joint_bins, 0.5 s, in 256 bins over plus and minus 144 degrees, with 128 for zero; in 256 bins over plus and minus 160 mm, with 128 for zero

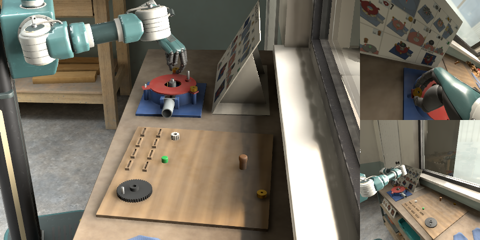R joints 96 1 -102 90 71 -105 136, 515 90 74, -1 1 -100, 65 -76 -1, 17, tips 13 29 124, 24 62 125, 6 61 126, -10 43 56, -22 42 50. Torso joints 607. Base. Camera 152 -1812 906, 17 86 -47, 98 -21 -3

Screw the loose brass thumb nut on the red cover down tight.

127 122 129 113 140 120 147 52 125 114 132 129 135 130 128 135 130 128 128 128 128 128 128 124 128 128 128
